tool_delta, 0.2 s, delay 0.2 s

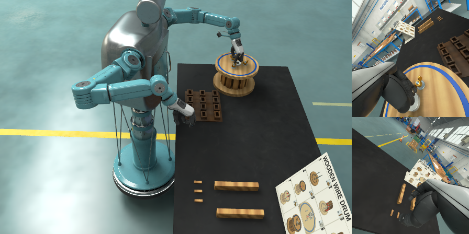R 59 993 988, 1 100 0, 96 0 -28, 26, tips 15 18 124, 15 75 125, 6 43 74. L 381 1129 1649, 0 100 0, -47 0 88, 0, tips 21 -43 80, 18 -43 123, 6 -43 74. Base. Camera 2157, 2 69 72, 100 -2 0

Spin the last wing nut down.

R500501500500500500499t500500500i500500500m500500500 L514471500500500500500t500499500i499498501m500500500 B500500500
